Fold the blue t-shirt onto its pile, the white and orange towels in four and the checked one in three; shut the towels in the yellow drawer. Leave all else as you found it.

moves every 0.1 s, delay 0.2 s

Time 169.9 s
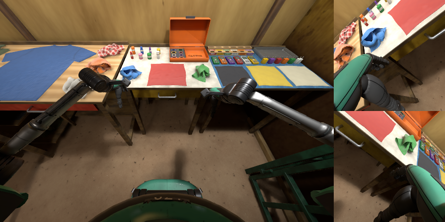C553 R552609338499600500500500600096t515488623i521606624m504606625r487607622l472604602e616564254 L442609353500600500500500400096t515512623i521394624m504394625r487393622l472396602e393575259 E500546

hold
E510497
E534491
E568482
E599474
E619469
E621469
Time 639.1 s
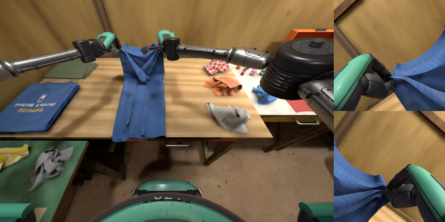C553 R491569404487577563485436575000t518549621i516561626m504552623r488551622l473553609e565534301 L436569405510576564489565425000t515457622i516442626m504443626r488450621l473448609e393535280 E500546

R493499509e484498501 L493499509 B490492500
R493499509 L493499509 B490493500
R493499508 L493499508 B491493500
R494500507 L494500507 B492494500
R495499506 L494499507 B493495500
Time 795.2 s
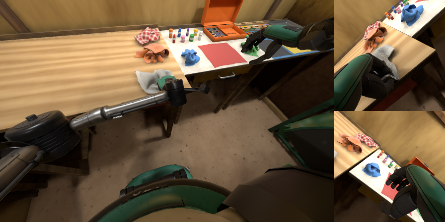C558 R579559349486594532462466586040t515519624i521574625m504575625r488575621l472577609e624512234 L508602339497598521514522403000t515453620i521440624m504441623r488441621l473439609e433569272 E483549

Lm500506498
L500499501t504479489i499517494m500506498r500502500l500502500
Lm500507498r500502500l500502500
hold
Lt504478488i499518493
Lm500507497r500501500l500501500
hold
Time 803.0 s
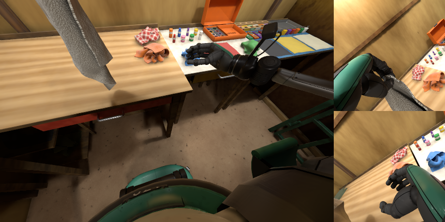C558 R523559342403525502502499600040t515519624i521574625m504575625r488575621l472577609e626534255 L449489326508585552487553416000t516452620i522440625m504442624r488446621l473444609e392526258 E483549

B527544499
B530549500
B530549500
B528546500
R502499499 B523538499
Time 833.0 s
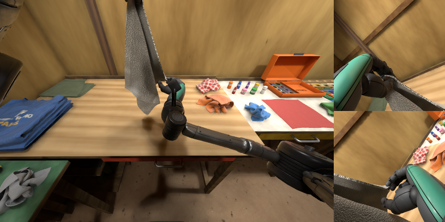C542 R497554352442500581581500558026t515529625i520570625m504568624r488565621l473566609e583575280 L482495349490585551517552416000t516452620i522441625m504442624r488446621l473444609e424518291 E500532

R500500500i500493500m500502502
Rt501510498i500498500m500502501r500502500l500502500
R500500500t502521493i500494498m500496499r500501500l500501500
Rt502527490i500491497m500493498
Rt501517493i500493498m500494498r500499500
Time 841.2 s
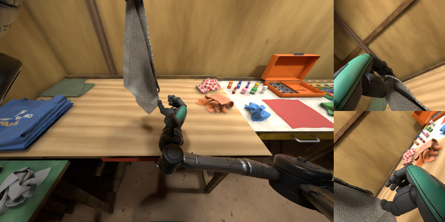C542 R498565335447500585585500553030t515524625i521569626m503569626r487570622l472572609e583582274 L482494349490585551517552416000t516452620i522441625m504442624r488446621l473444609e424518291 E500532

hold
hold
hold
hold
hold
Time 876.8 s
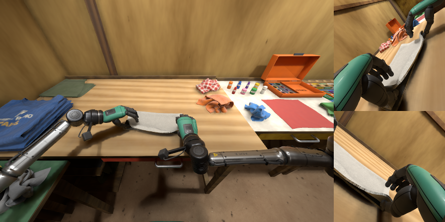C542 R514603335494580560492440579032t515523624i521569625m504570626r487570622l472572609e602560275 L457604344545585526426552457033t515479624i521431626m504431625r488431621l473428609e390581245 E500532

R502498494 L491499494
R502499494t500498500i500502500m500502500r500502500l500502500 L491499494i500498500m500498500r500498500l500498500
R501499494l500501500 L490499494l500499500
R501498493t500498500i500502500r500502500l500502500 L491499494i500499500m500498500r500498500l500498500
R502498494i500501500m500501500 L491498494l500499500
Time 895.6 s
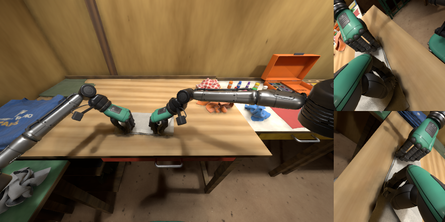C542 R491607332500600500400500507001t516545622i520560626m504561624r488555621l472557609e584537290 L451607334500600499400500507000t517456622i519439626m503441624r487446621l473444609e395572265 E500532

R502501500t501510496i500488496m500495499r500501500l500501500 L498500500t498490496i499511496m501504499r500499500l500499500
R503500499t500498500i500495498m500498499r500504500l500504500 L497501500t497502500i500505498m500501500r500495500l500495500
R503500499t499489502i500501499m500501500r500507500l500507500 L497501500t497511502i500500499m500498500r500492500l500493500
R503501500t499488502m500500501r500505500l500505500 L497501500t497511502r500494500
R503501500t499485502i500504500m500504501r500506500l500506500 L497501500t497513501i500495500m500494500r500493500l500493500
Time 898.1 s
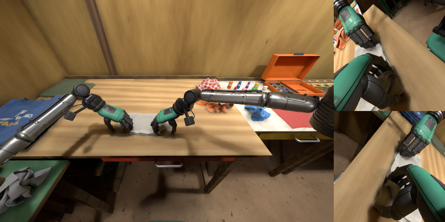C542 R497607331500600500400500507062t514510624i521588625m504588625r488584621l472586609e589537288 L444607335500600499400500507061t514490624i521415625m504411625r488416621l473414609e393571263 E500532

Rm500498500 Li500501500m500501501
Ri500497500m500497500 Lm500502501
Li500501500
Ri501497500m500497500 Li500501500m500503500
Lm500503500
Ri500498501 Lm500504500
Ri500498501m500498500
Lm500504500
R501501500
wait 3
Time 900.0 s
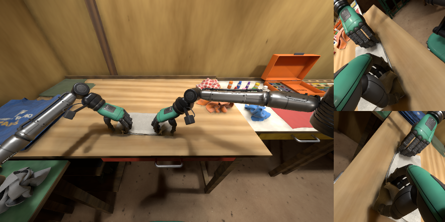C542 R497606331500600500400500507052t515514624i521581625m504582625r488580621l472583609e589537288 L444605335500600499400500507051t515485624i521419625m504418625r488421621l473419609e393570264 E500532

R496493501t500503500i500495500m500495500r500495500l500495500 L504494501t500496500i500511500m500511500r500505500l500510500
R495495502t500509499i500496500m500498500r500496500l500495500 L504495501t500496500i500505500m500505500r500505500l500504500
R494496502t500501500m500498500l500499500 L505496501t500497500i500504500m500505500r500505500l500504500
R494497503t500503500i500496500m500495500r500495500l500496500 L505496501t500497500i500502500l500502500
R494497503t500502500l500496500 L505497501t500496500
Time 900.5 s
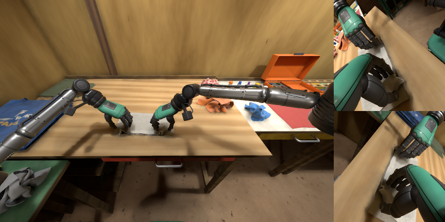C542 R495602332500600500400500507041t515519624i521575625m504576625r488575621l472577609e588535289 L446602335500600499400500507037t515480624i521429625m504428625r488426621l473426609e394570265 E500532

R493498502t500503500i500496500m500495500e493496503 L505498500t500498500i500501500r500504500l500505500
R493499502t501509498i500496499m500498499 L506499500t500491498i500505499m500503499r500506500l500506500
R494500503t502521495i500490498m500495498 L506500501t500499500i500501500m500501500r500501500l500501500
R494502502t500499500i500501500m500499500 L505502501t500493499i500503500m500502500r500497500l500497500
R495503502t500504499i500497500m500497500r500495500l500494500 L504503500t499503501i500498501m500498501r500496500
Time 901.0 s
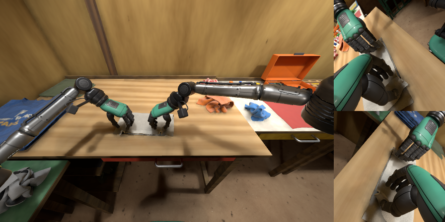C542 R491601334500600500400500507030t515525624i521570625m504570625r488570621l472572609e585534290 L449601336500600499400500507029t516476624i521431625m504431625r488433621l473431610e395570266 E500532

R497504502t498488503i500505501m500502501r499500500l501500500 L503504500
R497505501i500502501r500501500l500501500 L502505500
R498506500t499493502 L502506500t500502500i500499500
R499507500l500501500 L501507499
R499508500 L501507499
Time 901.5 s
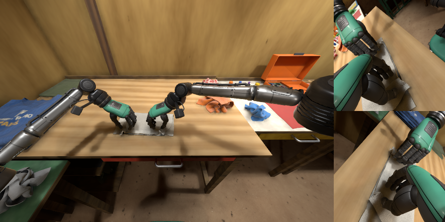C542 R489603335500600500400500507027t515527624i521568625m504568625r487569621l473571609e582536291 L451603336500600499400500507029t515475624i521431626m504431626r488430621l473428609e396571267 E500532

R499507500 L501507500
R499506500 L501506500
R500505500 L501505500
R500504499
R500504499t501500500 L500503500
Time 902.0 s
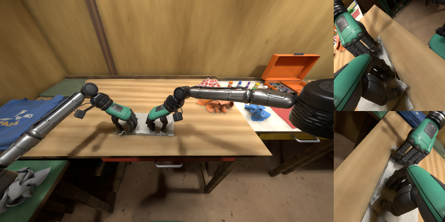C542 R488607335500600500400500507030t515524624i521569625m504569625r488570622l473572609e581538292 L452606336500600499400500507030t515476624i521431625m504431625r488430621l473428609e396572266 E500532

Li500499500
hold
R500503500 L500502500
Rt502497500i500503500m500503500r500502500l500502500 Lt500502501i500496500m500497500r500498500l500498500
R501503500t502496500 L499502500m500496500
R502503499t502495500i500504500r500503500l500503500 L498502500t500503500i500494500m500495500r500497500l500497500
R503503499t501492501i500506500m500504501r500503500l500504500 L497502500t500505500i500494500m500494500r500497500l500497500
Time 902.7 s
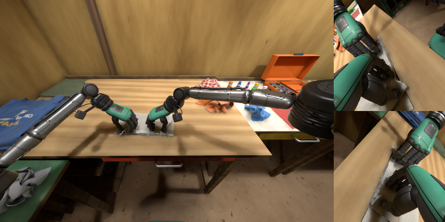C542 R488607335500600500400500507031t515524624i521570625m504570625r488571622l473573609e581538292 L452607336500600500400500507031t515476624i521430625m504431625r488429621l473427610e396572266 E500532

R504503499t501491501i500506500m500505501r500503500 L497502500
R504503499t501489501i500508500m500507501r500504500l500504500 L497502500t501509501i500493501m500493501r500496500l500496500
R503502499 L497502500t501509501m500494501
R503502499t500490500i500508500m500507500r500505500l500504500 L497502500t501512500i500492500m500492501r500496500l500496500
R503502500m500506500r500503500 L497502500i500494500r500498500
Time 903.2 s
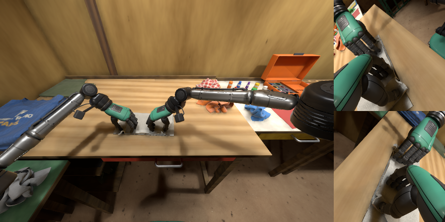C542 R490607335500600500400500507044t516517624i521577625m504576625r488576622l473578610e582538291 L451607336500600500400500507040t515480624i521424625m504424625r488425621l473423610e396572266 E500532

R503502500t500490500i500509500m500509500r500505500l500505500 L496502500t500511499i500492499m500491500r500496500l500496500
R503501500t500492500m500508500l500504500 Li500493500r500496500l500496500
R503501500t500491500i500509500m500509500r500505500l500505500 L497502501t500509500i500492500m500492501r500495500l500495500
R503501499t500492499i500508500m500508500r500505500l500505500 L497502501t500508500i500492500m500492501r500495500l500495500
R503501499t500496500i500507500m500507500r500505500l501502500 L497502500t500507500m500493501r500496500
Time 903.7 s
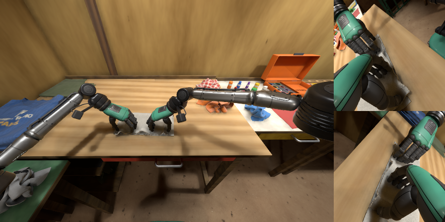C542 R491608335500600500400500507064t516506624i521585625m504585625r488582622l472584610e583538291 L449607336500600500400500507060t515491624i521416625m504416625r488419621l473417610e396572266 E500532

R503501500t499500500i500507500m500507500r500505500l501502500 L497502500t500507500i500493500m500492500r500495500l500496499
R503501500t499503501i500502500m500503500r500502500l500502500 L497502500
R503501500t500505500i500499500m501500500r500498500l499500500 L497502500t500505500i501494500m500492500r500495500l500497499
R502501500t500503500i500497500m500498500r500498500l499501499 L498502500t500501500i500498500m500496500r500499500l500499500
R503501499t500500499r500502500l500503499 L498502500t500491500i500504500m500502500r500503500l500503501
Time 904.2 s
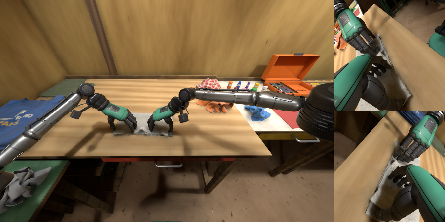C542 R493608335500600500400499507076t515503625i521594625m504593625r488588622l473589609e585539290 L448607337500600500400500507076t515500624i521408625m504409625r488413621l472411609e395572266 E500532

Rt500497500r500505500l500506498 Lt500480500i500511500m500507500
Rr500505500l500506498 Lt501471498i500516500m500510499l500503500
Lt501476498i500515500m500510500r500503500l500503500
Rm500499501 Lt501487498i500511499m500510500r500507500l500507500
Rm500498501 Lt500498499i500509499m500509500r500511500l500510500
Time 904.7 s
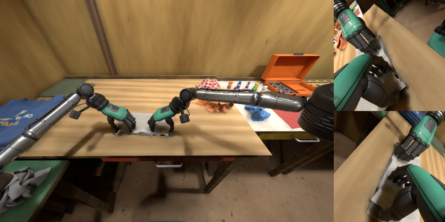C542 R494608334499600500400499507075t515502624i521592625m504592625r488591622l473591609e585539290 L447607337501600500400501507048t516479624i521417625m504414624r488415621l473414609e395572265 E500532

Lt499503501m500509500r500511500l500510500
Ri500498501 Lt499505501i500504500r500508500l500507500
Lt499505501r500505500l500504500
Ri501497501 L498501500r500504500l500503500
Lm500503500
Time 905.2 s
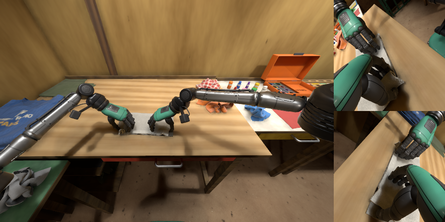C542 R494608334499600500400499507075t515502624i521592625m504592626r488592622l473592608e586539290 L447607337501600500400501507035t515475623i521426625m504424625r488428622l473426610e395572265 E500532

Lt500502500i500501500l500502500
Ri500498500m501498500 Lm500502500
R501500500 L499500500t500502501i500500501r500499500l500500499
R501498500e500495500 L498498500t500503501i500499500m500501500r500496500l500496500
R502494500i500497500m500498500e500493500 L498495500t500504501i500498500m500499500r500493500l500493500e497494500
R502490500 L498490500t500504500i500498500r500493500l500492500
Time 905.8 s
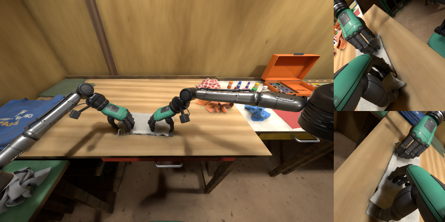C542 R494607334499600500400499507074t515502624i521591626m504591625r488592622l473592608e586539290 L447607337501600499400501507039t515479624i521425625m504424625r488430622l473429609e395572265 E500532

R503486500t500505500i500496500m499495500r500495500l500495501 L498486500i500498500m500498500r500495500
R505484500i500496500m499495500 L497484499m500499500
R508484500t500505500m500495500r500495500l500496501 L495484500
R510486500t500501500i500501500m500499500r500496500l499499499 L493486500
R512487500t500507500i500497500m500498500r500498500l499502499 L492487500
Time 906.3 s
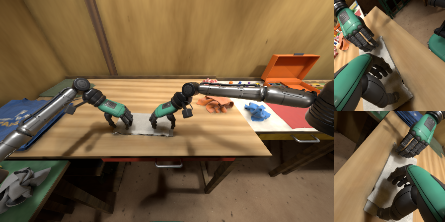C542 R496601335500600500400500507065t515506624i521586626m504586626r488587622l474585610e587536289 L446601337500600499400500507046t515483624i521423625m504423625r488422622l473420609e394569266 E500532

R513487499t500502500i500499500m500499500l499505499 L491488500
R515488499t500505500i500498500m500498500l499504498 L490489500
R515489500t500499500m500500499e510494494 L490489500
R515490500l500499500e509494494 L490489500
R514491500m500501500l500499500 L491490500
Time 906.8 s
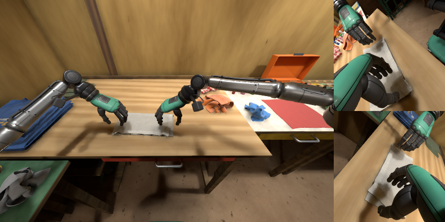C542 R503595335500600500400500507058t515511624i521584626m504584626r488585622l473585610e593533286 L441594337500600499400500507046t515483624i521423625m504423625r488422622l473420609e392566266 E500532

R511492500l499504499 L493492499
R508495500 L495496499
R504497500l499505498 L497497500
hold
Rl500499500
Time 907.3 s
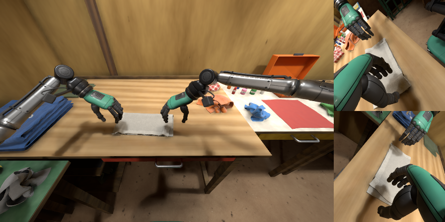C541 R509591335500600500400500507060t515510624i521584626m504585625r488585622l473585610e597532283 L437590337500600500400500507046t515483624i521423625m504423625r488422622l473420609e391564266 E500532

Rl499503499 L500500500
hold
R502499500t500505500i500496500m500495500r500495500l499505498 L501501500t500506500i500495500m500495500r500494500l500496500
R504499500500501501500l499504498 L502502501i500494500m500494500l500497500
R507498500500502502500l499503498 L503503504l500497500
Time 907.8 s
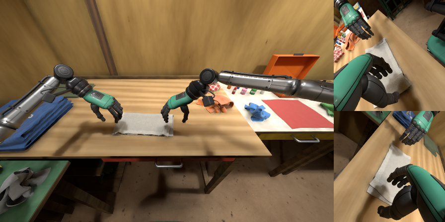C541 R509591335500600500400500507060t515510624i521584626m504585625r488585622l474582611e597531283 L437590337500600499400500507046t515483624i521423625m504423625r488422622l473420609e391564266 E500532

R512498501500502503500t500503500m500499500l499499498 L505505506l500497500
R516497501500502503500t500508499i500496499m500498499 L507507508501499500500
R518497501500502504500t500501500i500499500m500499500l499503498 L507509509
R519496502501503505500t500498500l499501499 L508509509
R519497502501503504500i500501500 L508509509
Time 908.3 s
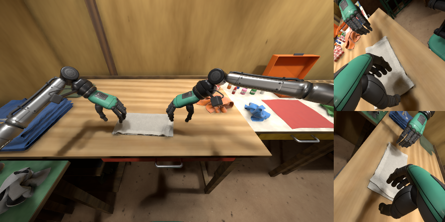C541 R514590335496600500401496510046t515518624i521579625m504579625r488580622l473581609e602533280 L439593340500600500400500506057t515489624i521417625m504417625r488417622l473414609e393565268 E500532

R519497501500503504500e513502488 L507509509
R519497501500503505500e513501487 L506510508500499500500
R519497501501503504500t500505500i500495500m500495500r500495500l500495500 L506510507
R519497501501504504500t500509499i500496500m500498500 L505509507
R519499500500506504500t500502500i500498500m500498500r500498500l500498500 L504510505
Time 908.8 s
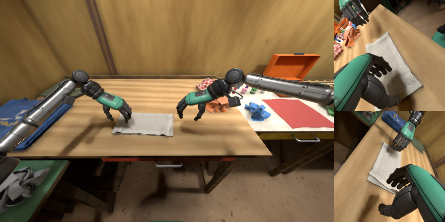C542 R524588336487599502402487516050t515514624i521579625m504579625r488580622l472582609e609534272 L443598344500600500400500506057t515489624i521417625m504417625r488417622l473414609e397567271 E500532

R520499500501507503500t500504500i500498500m500498500r500498500l500499500 L503510504
R519499500501507503500t501513498i500492499m500495499 L502511503
R519499499501507504500t500503500i500498500m500499500 L502511503
R518500499501507503500t499497500i500501500l500499500 L501510503
R517500499501506503500t499492501 L501509502
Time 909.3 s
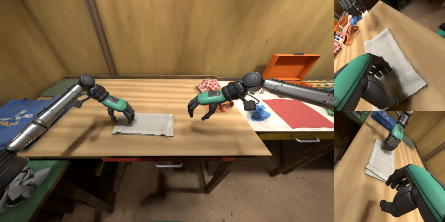C542 R534587337481598506406480526031t516526624i521571625m504573625r488575622l472578609e616536264 L445604347500600500400500505057t515489624i521417625m504417625r488417622l473414609e400568273 E500532

R514500500500505502500 L500507501
R509500500500503502500 L500505501
R505500500 L500504501
R502500500500501500500 Lt500501500
R500500501
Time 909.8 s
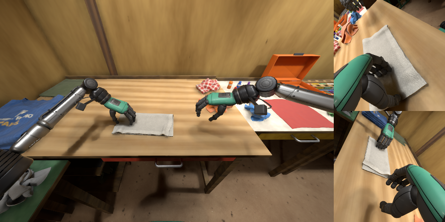C541 R541587337477597509409475534040t515520624i521574625m504575625r488575622l472577609e620538257 L445607348501600500400501506057t515489624i521417625m504417625r488417622l473414609e402570274 E500532

hold
Lm499499501
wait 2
Lt500501501
R499500501
hold
Li499499501
hold
L500504500t499500499i500501500m500501500r500502500l500502500
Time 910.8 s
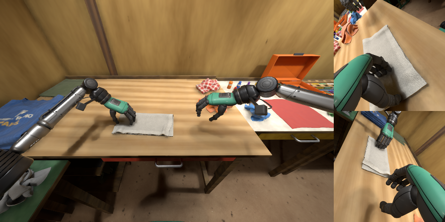C541 R542587337477597509410475535040t515520624i521574625m504575625r488575622l472577609e621538257 L445607348501600500400501506057t515490625i521417626m504417625r488417622l473414609e402570274 E500532

R500500501 L501504500t500498500i500502500r500505500l500505500
L502504500t500487498i500507499m500504499r500506500l500506500
L502504500t501473496i500514499m500508499r500505500l500505500
L502504500t502465492i500519497m500511499r500505500l500504500
L502503500i500518497m500511499r500507500l500507500
L502503500t501488496m500509499r500508500l500507500
Lt500502501i500504499m500503500r500504500l500504500
